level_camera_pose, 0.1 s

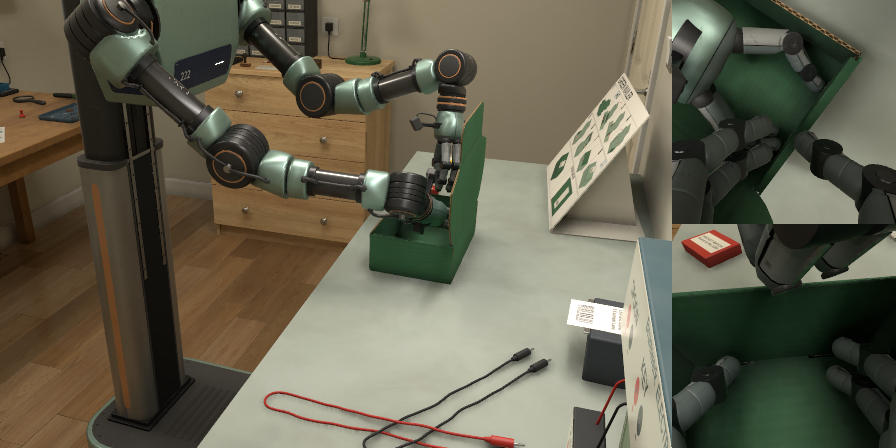R 213 577 1302, 37 56 74, 90 -3 -43, 66, tips 0 -42 146, 12 43 147, -12 40 147. L 221 495 1319, -9 96 -27, -16 25 96, 16, tips 0 16 145, 12 -17 146, -12 -16 146. Base. Camera 601, 0 41 91, 100 0 0
R553644575537556574590497457066t500500500i500500500m500500500 L555624580491596473484525596016t500500500i500500500m500500500 B500500500

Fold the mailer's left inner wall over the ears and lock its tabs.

R553647576535557574591500458074t500497500i500498500m500511501 L556624579490596473448518584014t500500501i500501501m500500501
